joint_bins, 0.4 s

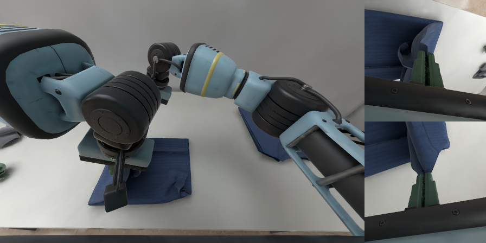R joints 116 -1 -79 63 -84 77 -116, 551 136 1008, -1 43 -90, 0 90 43, 2. L joints 141 26 -98 131 114 -102 101, 317 154 1027, 0 41 -91, 0 91 41, 4. Torso joints 409. Base. Head 0 46. Camera 193 0 1316, 70 0 -72, 0 -100 0

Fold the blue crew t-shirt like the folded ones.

128 123 128 121 128 128 127 0 128 134 128 131 127 127 126 0 128 128 120 128 128 128
